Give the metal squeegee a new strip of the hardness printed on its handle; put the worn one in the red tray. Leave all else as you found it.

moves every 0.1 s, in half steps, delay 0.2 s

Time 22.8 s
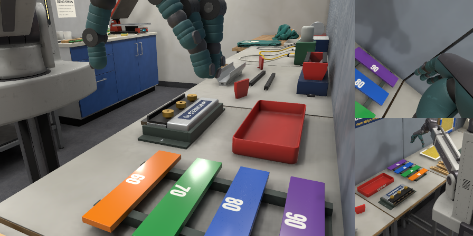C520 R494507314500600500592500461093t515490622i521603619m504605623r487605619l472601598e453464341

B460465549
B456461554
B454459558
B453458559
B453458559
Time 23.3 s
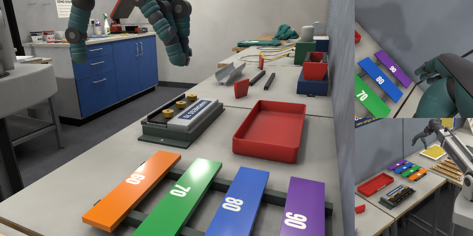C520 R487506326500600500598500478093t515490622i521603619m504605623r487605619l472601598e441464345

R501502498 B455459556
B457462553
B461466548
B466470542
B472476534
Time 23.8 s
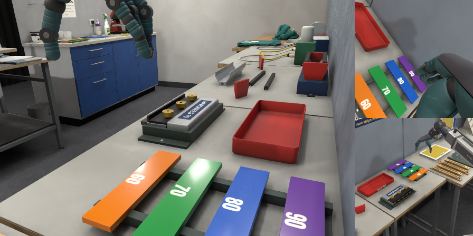C520 R475506339501600500600499500093t515490622i521603619m504605623r487605619l472601598e428464348

B478482526
B486489517
B494495508
hold
hold
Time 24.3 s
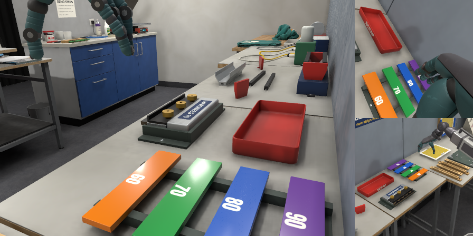C520 R471507342501600500600499507093t515490622i521603619m504605623r487605619l472601598e423464348

hold
hold
hold
hold
hold
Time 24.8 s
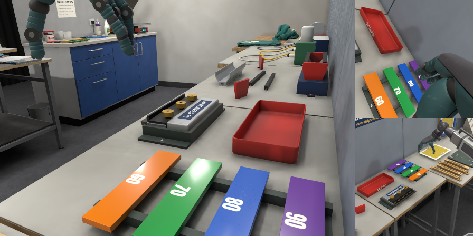C520 R471507342500600500600500507093t515490622i521603619m504605623r487605619l472601598e423464348

R502502501
Re500500500
Re498496499
Re498494499
Re498494501
R502500501
Re500498500
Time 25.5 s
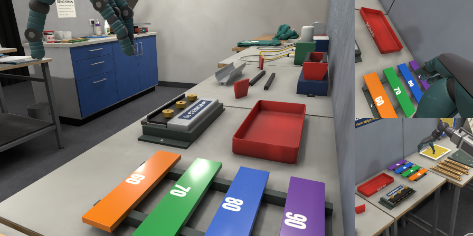C520 R471507343500600500600500507093t515490622i521603619m504605623r487605619l472601598e422463348

hold
hold
hold
hold
hold
Ri501500500r500495501l500499500
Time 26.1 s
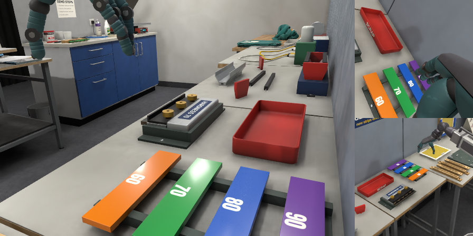C520 R471507343500600500600500507093t515490622i521603619m504605623r487605619l472601598e422463348

Rm501500500r500474502l501486506
Ri502500500m502500500r501442487l504458504
Rm502500500r503438465l508441486
Rr504459462l508450469
Rr503484472l506474470
Rl503492483
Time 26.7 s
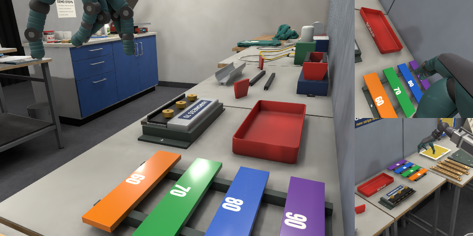C520 R471507343500600500600500507093t515490622i523603619m506605623r491534587l479536582e422463348

Rr500499495
R503504505t500503500i500498501m500497500r500499497l501500497
R508510517t500507500i500494502m500493500l501500498
R514518536t500509500i500492503m500491500l501500499
R521528556t500510500i500490503m500490500
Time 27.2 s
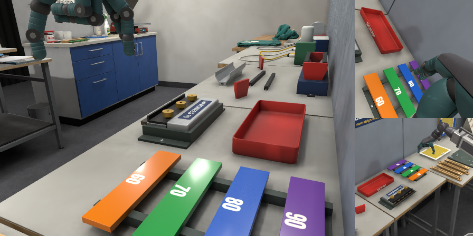C520 R472507344500600500600500507093t515493622i523601620m506602623r491531578l481533571e422464349

R526536574t500511500i500490502m500489500
R530542588t500511500i500490501m500489500
R530546595t500510500i500490501m500489500
R532548597t500507500i500490500m500489500
R530546590t500506500i500489500m500489500
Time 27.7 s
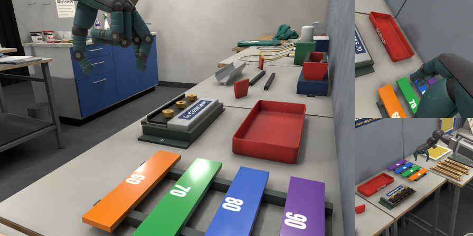C520 R479519367500600500600500507057t515511622i523583623m506583623r491531578l482532571e427472366

R526540581t500505500i500492500m500495500
R522532565t500506500i500497500m500496500
R517524547t500502500i500498500m500499500
R511514526t501509498i500492499m500491498r500500498l501500499
R505506512t500497500i500499500m500499500r500500499l501500500
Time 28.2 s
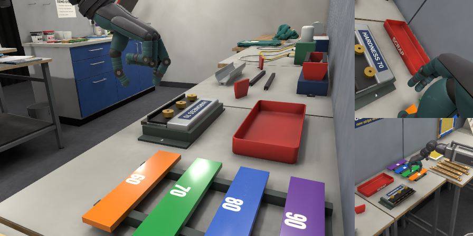C520 R484527384500600500600500507041t515518622i523574623m506574623r491531578l482532571e432479382

Rt499499500
Rt499500500i500502500m500502500
Rt500503500i500501500m500501500
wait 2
R503500497
hold
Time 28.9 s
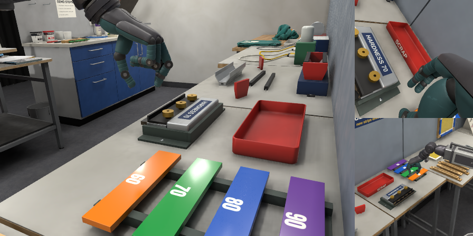C520 R484528386500600500600500507036t515522622i523573623m506573623r491531578l482532570e432480383

hold
hold
R506506508499518502500
R510512515499536502500
R514516523500552500500
R517518528500564500500
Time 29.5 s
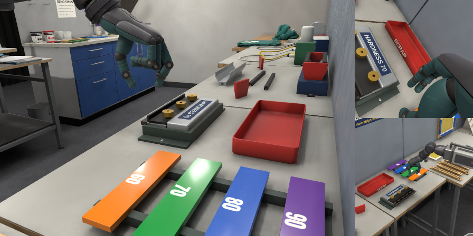C520 R485529387499600500600501494036t515522622i523573623m506573623r491531578l482532570e433481387

R518518530498570499500
R519518529498570499500
R517518528500568500500
R519518529500568500500
R518518530500570500500
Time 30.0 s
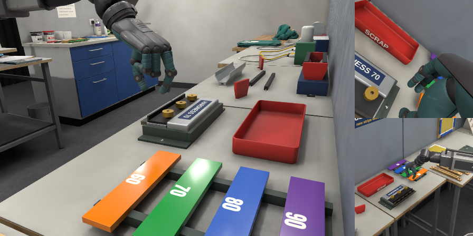C520 R489534395500600500578500438036t515522622i523573623m506573623r491531578l482532570e441485406

R518520530500570500500
R517522528500568500500
R516526524500568500500
R512528516500558500500
R507530506499542502500
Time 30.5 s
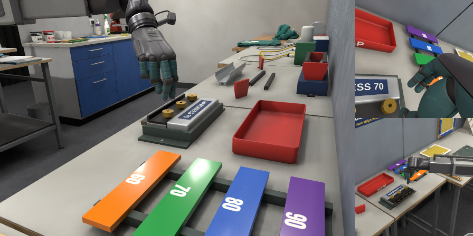C520 R493539402500600500532500405036t515522622i523573623m506573623r491531578l482532570e458489422

R502520501501522502500
R500508500502508501500
hold
hold
R502510499
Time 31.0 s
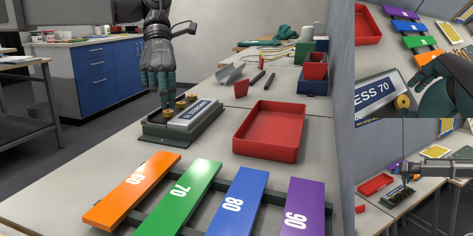C520 R494544404500600500506500400036t515522622i523573623m506573623r491531578l482532570e464493425

R502522499
R501528498
R500524500
R500514500
hold
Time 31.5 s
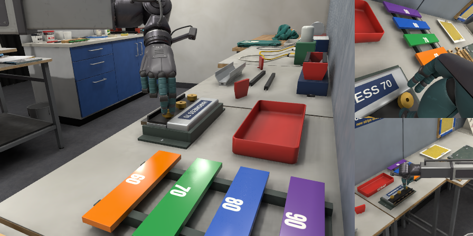C520 R494548404500600500506500400036t515522622i523573623m506573623r491531578l482532570e464497425

hold
Rt500501500i500498500m500499500
Rt500505500i500495500m500496500
Ri500495500m500496500
Rt500504500i500494500m500496500
Rt500504500i500494500m500496500
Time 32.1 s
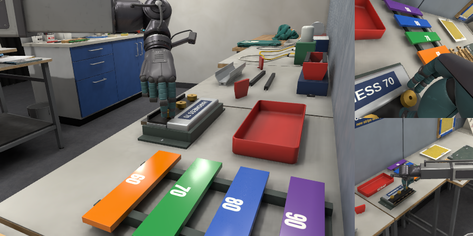C520 R494549404500600500506500400030t515525622i523569623m506570623r491531578l482532570e464497425

Rt500504500i500494499m500496500
Rt500501500i500499500m500496500
Rt500499500m500496500
Rt500505499i500497500m500499500
Rt501514496i499492498m500495498r500499497l501500498
R502500499500496500500t501519494i499490498m500493497r500499496l502499496
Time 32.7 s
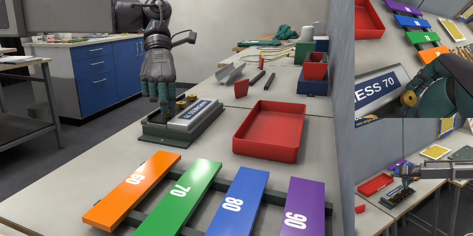C520 R494549404500600500506500400023t515527622i524565623m506565623r491531578l482532570e464497425

R501500498500474500500t501517494m500492497r500499496
R501500498500446500500t501517494i498490498m500492497r500499496l502499496
R501500498500422500500t501518494m500491497r500499496l501499496
R501502498500404500500t502520493i498489497m500491496r500499496l501499496
R501502498500396500500t502522492i498488497m500490496r500499496l501500496
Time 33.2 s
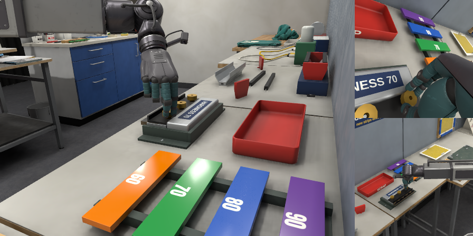C520 R494549404500600500540500408019t516529622i524563623m506564623r492530573l483531564e455497422

R501502498500396500500t502524490i498487496m500489495r500499496l501500497
R501502498502396499500r500499496l501500497
R501502498502394499500r500499496l500500498
R501502498502396499500t501523491r500500496
R502502499502396499500
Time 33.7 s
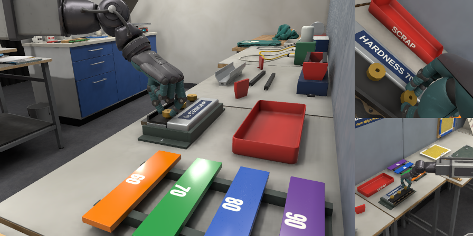C520 R494549404499600500598501479019t516530621i524564623m507564622r492528567l483530558e441497404

R502502499502396501500l500501499
R502500501502396501500
R502500501502396501500r500501497
R500502500502394501500
R501502498504394501500
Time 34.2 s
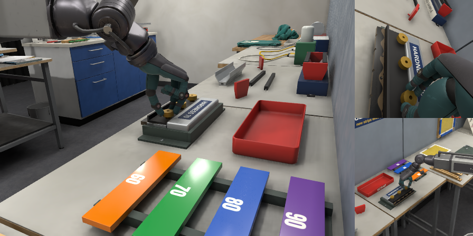C520 R494549404500600499574501567019t516530622i524564623m507564622r492529565l483531557e451497385

R502500499504398501500
R502500499501412502500
R502500499501432502500
R501500498501460502500
hold
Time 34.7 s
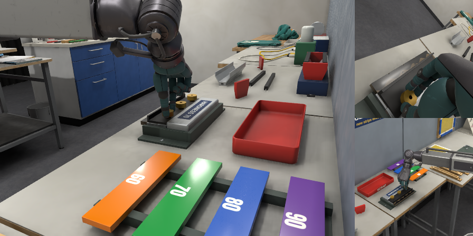C520 R494549404501600500500500600019t517530622i524564623m507564622r492529564l483531556e472498378

hold
Rt500515495i499491498m499493497
R500498500t500505498i500497499m500498499r500500499
Rt500499500i499500500m501500500r499500500
R500496500i499501500m501500500r499500500
Rm500501500r500500499
R502494499500502500500t500500499i500501500r501500500
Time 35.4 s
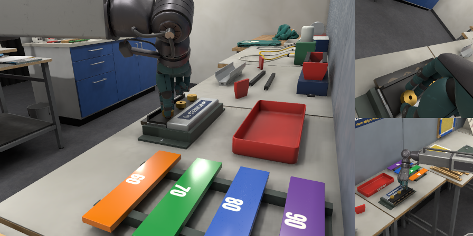C520 R494549404500600500494500600022t517528622i524565623m507565623r492529564l483531556e474497378

R502488499500518500500t500498500i500503500m500503500
R502480501500540500500t499493500i500507500m500506500r500500503l500500502
R502482507500568500500t499494500m500506500r499501506l500499506
R506488514498592499500l500500510
R509494519498604499500i500501500l500500505
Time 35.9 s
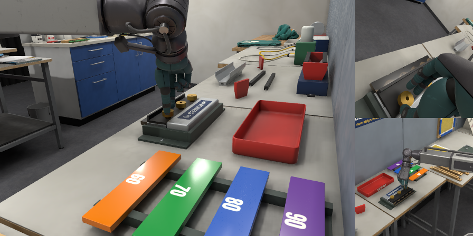C520 R494546404500600500515500599032t516524622i524571623m507570623r493529566l483531558e467494379

R512498522501610498500r499500506l500501503
R512502522501612498500l500501502
R512502522499610498500r500500504l500501502
R512500522499610498500r500502503l500501506
R514500523499610498500l500501505
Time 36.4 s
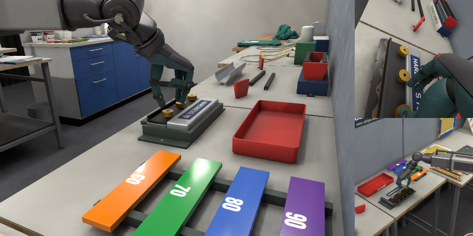C520 R497545409499600500590501544036t516522621i524573623m507573623r491530575l482531565e448493396

R513500525498612499500l500501502
R514500523496612499500l500501501
R514500523496612499500l500500501
R515500521496610499500
R513506519498602499500
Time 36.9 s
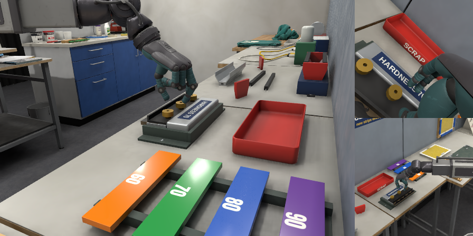C520 R500545416500600501579501439036t515522621i524573623m507573623r491532578l482532570e451493423

R509514513498588501500
R505522506498568501500
R504524501498548501500t500501500i500498500m500499500
R502516499499526502500t500504500i500494500m500495500
hold
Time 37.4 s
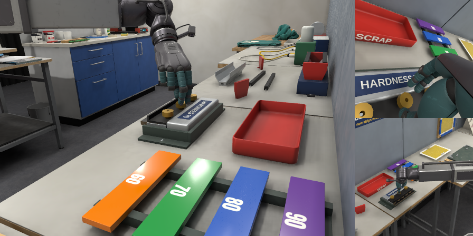C520 R502549419501600500520500402036t516522621i524573623m507572623r491532578l482532570e468497438

Rt499504500i500494500m500495500
Rt499503500i500494499m500495500
R501500498t500503500i500494499m500495500
Rt500503500m500495500
Ri499500500m499498499
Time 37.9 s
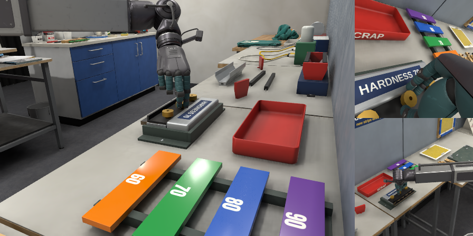C520 R502549419500600500516500401023t515527622i524564623m507565623r491532578l482532570e470498438

Rt501512496i499496499m499495497r500499497l501500498
Rt502517494i499493498m499493496r500499496l502499496
R501500498500496500500t502515495r500499496
R501500498500474500500t502515495i499492498m500492497r500499496l502499496
R501500498500448500500r500499496l501499496
R501500498500422500500r500499496l501499496
R501500498502404501500t500514496r500499496l501500496
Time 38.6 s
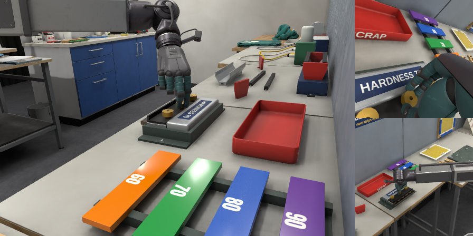C520 R502549420500600500528500404019t516529621i524563622m506563622r492530574l483531565e465498436

R501500498502398501500t500517494i498491498m500492497r500499496l501500497
R501500498500396500500t500519493i498490498m500491497r500499496l501500497
R501500498501396498500t500522492i498488497m500490496r500499496l500500498
R501502498502396499500t500521492r500500496
R501502498502396501500r500500496l500501499
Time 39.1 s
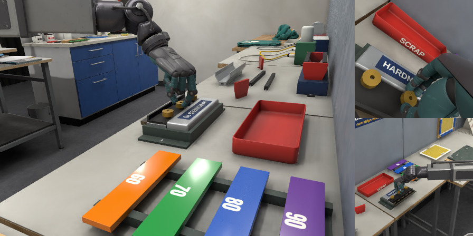C520 R502549420499600499592501461019t516529621i524563623m506563622r492529568l484530559e450497419

R501502498502396501500m499489496
R501502498502396501500
R501500498504396501500
R501500498504396501500
R501502498504396501500
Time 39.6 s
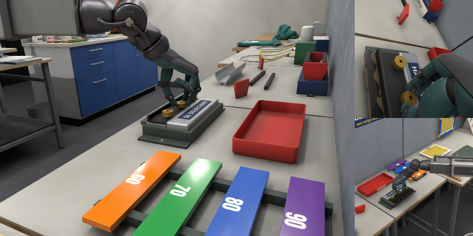C520 R501549420500600499580501560018t516530621i524563623m506563622r492529565l483531557e457497399

R501502498501394502500
R502500499501396502500t499520493r500500498
R502500499501412502500
R503500497501432502500
R501500498501460502500
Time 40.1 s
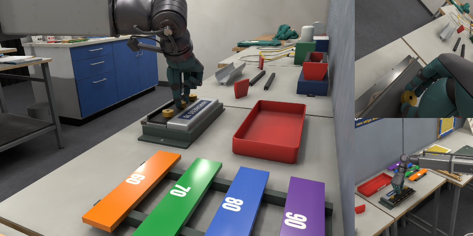C520 R501549420501600499509501600018t516530621i524563623m505563622r492529565l483531557e479497392

hold
hold
R502500499t498514495i498492498m501493497l501500500
R502500499499500502500t498510497i499494499m501495498
Rt499504499i500498499m500498499r500500499l500500501
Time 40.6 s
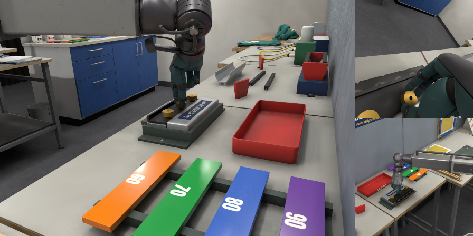C520 R501549419501600500485500599018t515530621i524563623m506563623r492529564l483531557e484498392

Rt501500500i500499500m499500500r500500501l500500501
R501498498t501500500i500500499r500500501
R501496498t500499500i500501500m499500500r500500499
Rm500501500r500500499
R502496499500502500500t500497499i500503500m500503499
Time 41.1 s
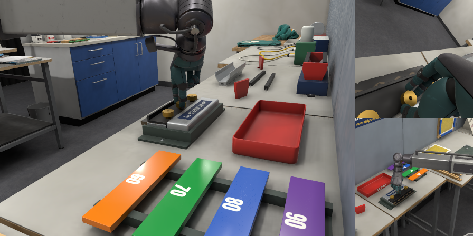C520 R501549419500600500485500599023t515528622i524565623m505565623r492528565l483531557e484497392

R500488500500518500500t500494500i499507500m500508499r500500503l500500503
R500480500500540500500t500495500m501507500r500499505l500500505
R502480507500570500500r499502508l500501509
R509488513500592500500i500502500r499502507l500501506
R511494520500604500500r499501504
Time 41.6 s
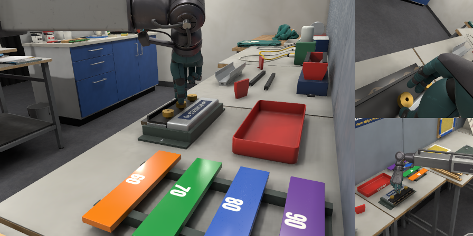C520 R502545420500600500514500599035t515522622i524572623m506573623r492528570l483531562e477494392

R512498522501610498500r500501503l500501502
R512500522499612498500r500501503l500501502
R512502522499612498500l500501502
R512500524499612498500r500501502l500500504
R512500524499612498500
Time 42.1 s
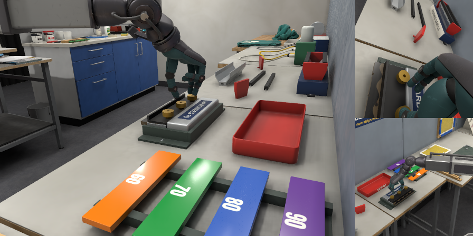C520 R505545425499600500590501543036t515522622i524573623m506573623r492531577l482532567e457493407

R514500523499612498500l500500502
R514500523498612499500l500500501
R514500523496612499500
R515500521496610499500
R513506519498602499500
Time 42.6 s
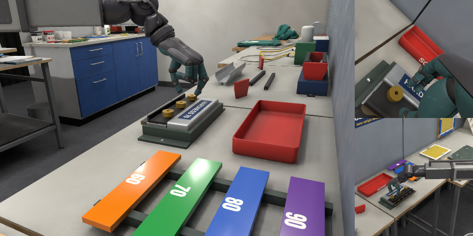C520 R507545432499600501584501446036t515522622i524573623m506573623r492532578l482532570e459493435

R511514514498590501500
R504522507498568501500
R502524501498548501500t500501500i500498500m500498500
R501516498499526502500t500504500i500495500m500495500
hold
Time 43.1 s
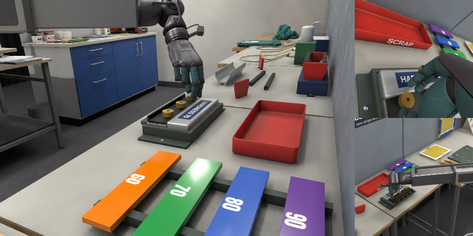C520 R509549435501600500527500404036t515522622i524573623m506573623r492532578l482532570e475497451

Rt500504500i500495500m500495500
Rt500503500i500495500m500495500
Rt500503500i500495500m500495500
Rt500503500i500495499m500495500
Rt500499500i500498500m500499500
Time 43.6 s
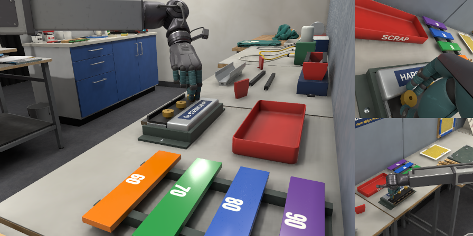C520 R509549435500600500523500403023t515527622i524565623m506565623r492532578l482532570e476498451

Rt500508498i499496499m500496498r500499498l500500499
Rt501518494i498491498m499492496r500499496l501499497
R501500498500496500500t502524491i498488497m499488495l502499496
R501500498500474500500t503522492r500499496l502499496
R501498498500448500500t503522492i498487497r500499496l501499496
R501500498500422500500r500499496l501499496
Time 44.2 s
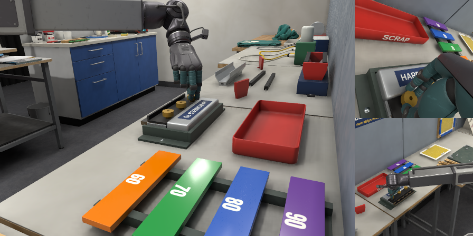C520 R509549435500600500536500407018t516529621i523563623m505563622r492530574l483531565e474498451

R501500498500404500500r500499496l501499496
R501500498500398500500t501523491r500499496l501500497
R501500498502396501500r500499496
R499500498502396501500t500523491r500499496l500501498
R499500498502396499500
